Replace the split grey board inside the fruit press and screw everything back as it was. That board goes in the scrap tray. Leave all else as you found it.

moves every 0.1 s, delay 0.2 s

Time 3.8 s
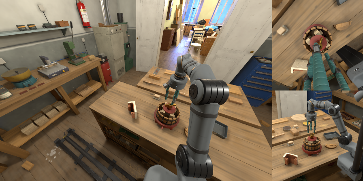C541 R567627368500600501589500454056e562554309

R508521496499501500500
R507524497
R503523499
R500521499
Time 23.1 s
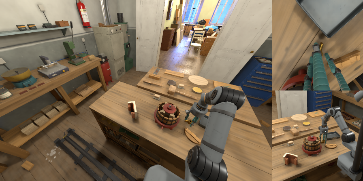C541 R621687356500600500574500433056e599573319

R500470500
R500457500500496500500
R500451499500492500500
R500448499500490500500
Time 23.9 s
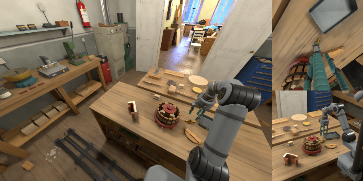C541 R621656356500600501584500446056e592560307

R467464507500489501504
R456476509499489501500
R450487510499489500500
R447495511499489500500
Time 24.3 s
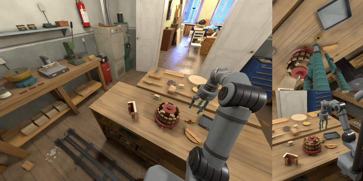C541 R611638358500600501592501460059e584555305

R447499511499489500500
R448501511500489500500
R449501510500489500500
R455500508500489501500
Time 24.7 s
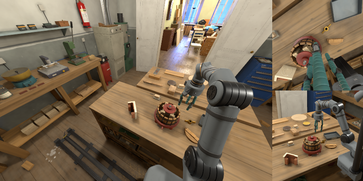C541 R588636363500600500597500476060e572554306

R464500507500490501500
R480500504500494501500
hold
hold
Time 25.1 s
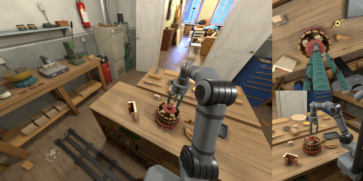C541 R571636366500600500600500491060e565554308

R501500500500500500500
hold
hold
R499507500
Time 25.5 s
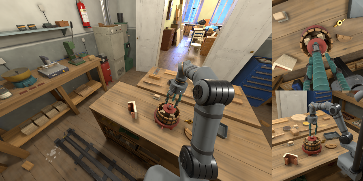C541 R570636367500600500600500491060e565554308

R499515499
R499519499
R499517500
R500516500e497501504
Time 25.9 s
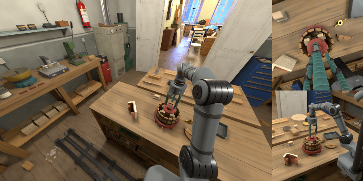C541 R570639366500600500600500491060e565554309

R500514500
R500509500
hold
hold
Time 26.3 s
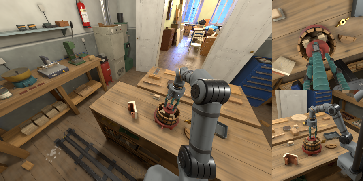C541 R570647366500600500600500491060e564555310

R500500500500500500460
R500500500500500500460
R500500500500500500460
R500500500500500500460
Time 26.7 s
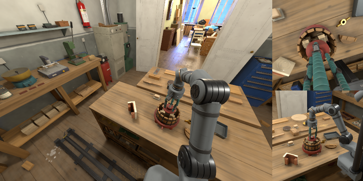C541 R570647366500600500600500491060e564555310

R500500500500500500460
R500500500500500500460
hold
hold
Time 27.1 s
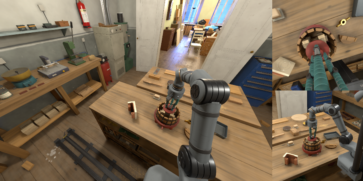C541 R570647366500600500600500491040e564555310

hold
hold
R499484500
R500468500
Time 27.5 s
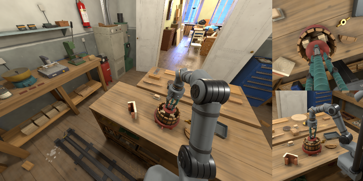C541 R570647366500600500600500491039e564555310

R502453499
R507448495
R523463485
R539483476
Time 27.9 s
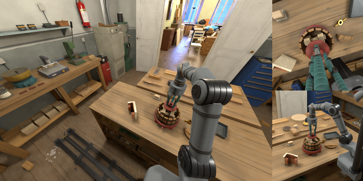C541 R570633366500600500600500491039e565553307

R547495470
R548497470
R546498470
R546499470
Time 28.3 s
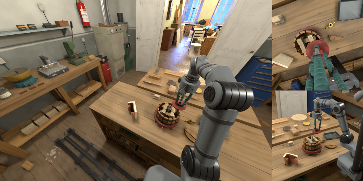C541 R584626357500600500600500491039e571551299

R547499470
R547498469
R547498469
R546498470
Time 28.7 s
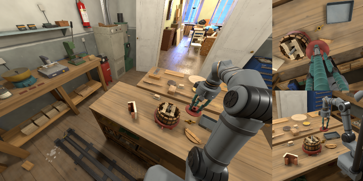C541 R606626343500600500600500491039e582548288

R546499471
R546500471
R545505471
R543512471
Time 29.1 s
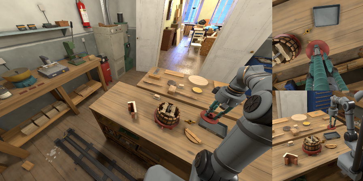C541 R626627330499600500600501491039e592549282

R539523474
R534532479
R524542485
R515548491
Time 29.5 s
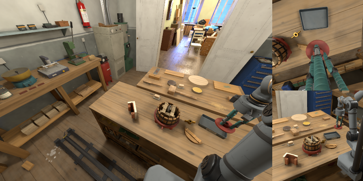C541 R644635318499600500600501491039e602550279

R506552496
R501552499
R499553500
R498552500
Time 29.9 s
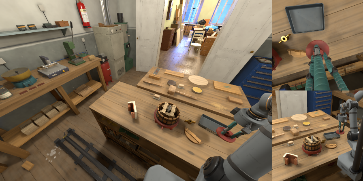C541 R650656314499600500600501491039e610555283

R498548501
R498541501
R498529501
R499517501
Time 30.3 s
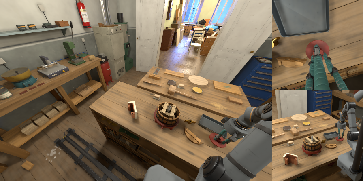C541 R650679314500600500600500491039e618563290

R499506501
hold
R499500500
hold
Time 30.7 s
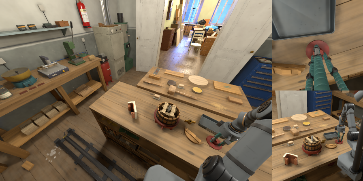C541 R650685314500600500600500491039e621565292

R499502500500500500521
hold
hold
hold
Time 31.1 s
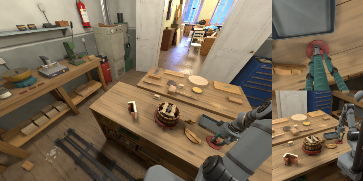C541 R650686314500600500600500491045e621565292

hold
hold
R500497500
R500485500
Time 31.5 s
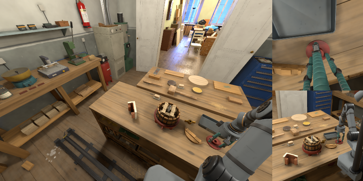C541 R650686314500600500600500491060e621565292

R500471500
R500458500500502500500
R500450499500504500500
R498447500500504500500
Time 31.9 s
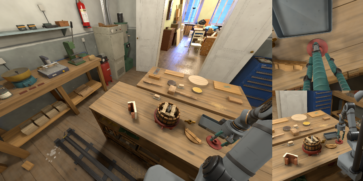C541 R650677314500600500600500491060e618562290

R496447502499504500500
R490450506499505501500
R483453511500505501500
R474460517500505501500
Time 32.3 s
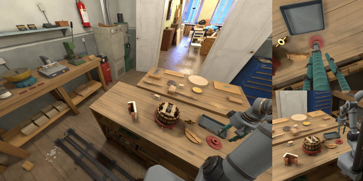C541 R648652315500600501599500483060e606553282

R466467521499505501496
R460478526499504501500
R456488528499504500500
R454495529500505500500
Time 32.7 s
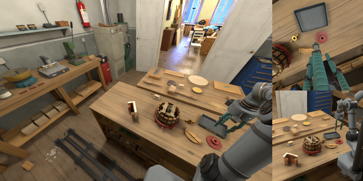C541 R637639322500600501597500477059e598550281

R455499528500505501500
R455500529500504501500
R455500529500504500500
R455500529500505500500
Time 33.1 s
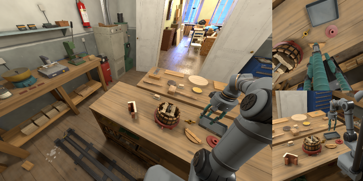C541 R616637336500600500595500470056e585549288

R455500528500505501500
R455500528501504501500
R455500529501504501500
R455500528500505500500
